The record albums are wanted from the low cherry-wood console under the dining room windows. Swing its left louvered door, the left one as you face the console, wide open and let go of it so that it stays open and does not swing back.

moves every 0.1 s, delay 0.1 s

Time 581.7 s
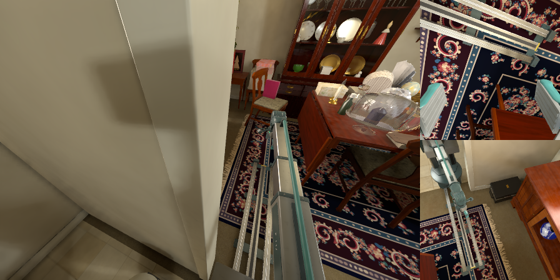C540 R611664438508599508497492600096e600610409 E521539

hold
E490501
E465505
E430510
E398515
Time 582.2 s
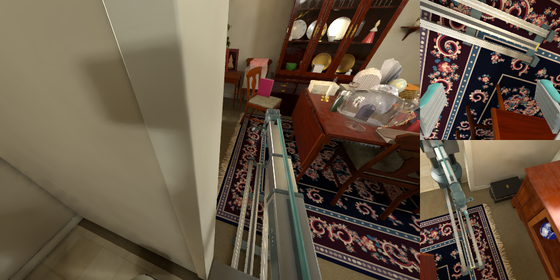C540 R597664445507599508490492599096e587610415 E517540

E380517
E380517
E400514
E434510
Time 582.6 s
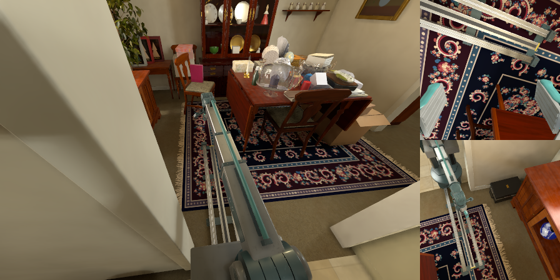C544 R487662464503599511446492584096e492608434 E490544

hold
hold
hold
hold
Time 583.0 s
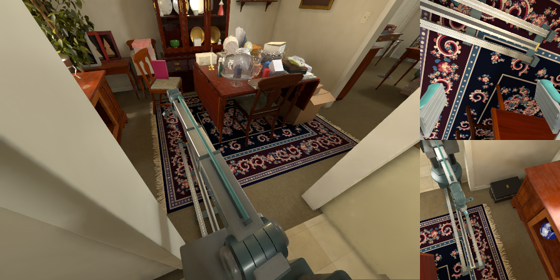C545 R448662458501599511433492574096e458608430 E480545

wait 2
R511509500500504501496
R525519500500509503489
R545533500500516506500
R560544498500522508481
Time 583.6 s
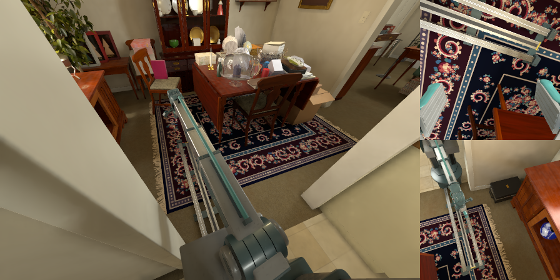C545 R450663458500599511435492576096e460609429 E480545

R571551495500527510500
R576553492500529510490
R577553488500530511500
R578552484500531511489
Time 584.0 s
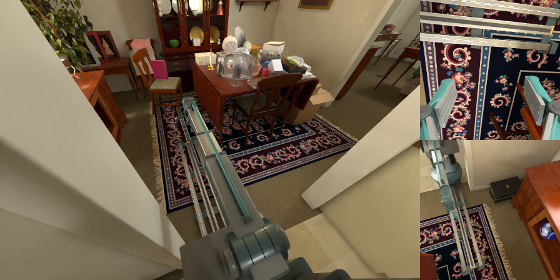C546 R469678457494599512457487589072e481622427 E480545

R578550480500533511500
R578549476500534511493
R578547472500535511500
R578545468500536511500
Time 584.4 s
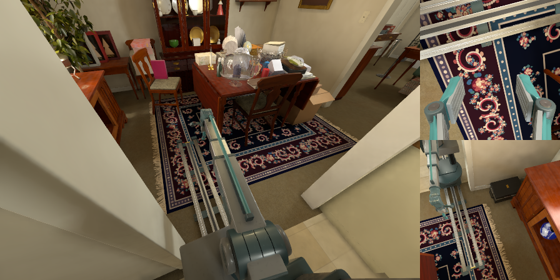C546 R493694452486598515492484598058e506637419 E480545

R577543464500537512500
R576541460500538512500
R575539456500539513500
R573537452500540513500
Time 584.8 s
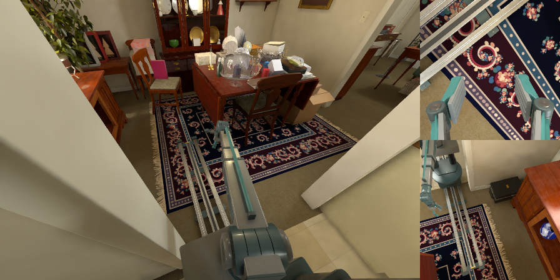C546 R517708441481596522532485594058e529649404 E480545

R572534448500542514500
R568531446500542514500
R558525450500538512500
R546518458500531510500
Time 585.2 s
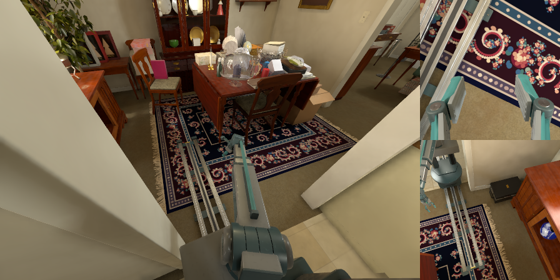C546 R540719426478592531570493571058e549660384 E480545

R529511473500520506500
hold
R506503495
R502501498
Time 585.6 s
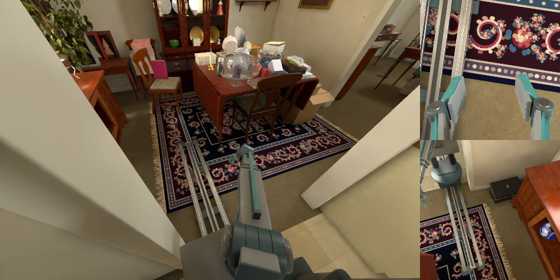C545 R551723415479590537587500549058e558664371 E480545

hold
hold
hold
B500500505
